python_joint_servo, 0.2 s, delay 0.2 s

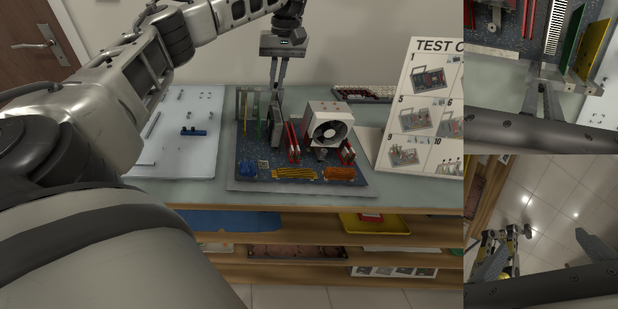R joints 150 -11 116 95 32 82 115, 333 -439 272, 0 0 -100, 0 -100 0, 110. L joints 97 44 -82 60 -92 103 -123, 551 355 138, 0 0 -100, -64 76 0, 11. Torso joints 357. Base. Head 46 45. Camera 96 59 373, 49 51 -70, 72 -69 0
right.servo_j([2.626, -0.195, 2.018, 1.662, 0.550, 1.431, 2.004])
right.gripper.move(0.110)
left.servo_j([1.692, 0.767, -1.439, 1.051, -1.605, 1.801, -2.155])
left.gripper.move(0.011)
torso.move(0.357)
base.move(0.000, 0.000, 0.000)
head.move(0.809, 0.779)

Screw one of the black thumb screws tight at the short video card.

left.servo_j([1.690, 0.765, -1.439, 1.050, -1.608, 1.803, -2.905])
left.gripper.move(0.026)
head.move(0.807, 0.779)
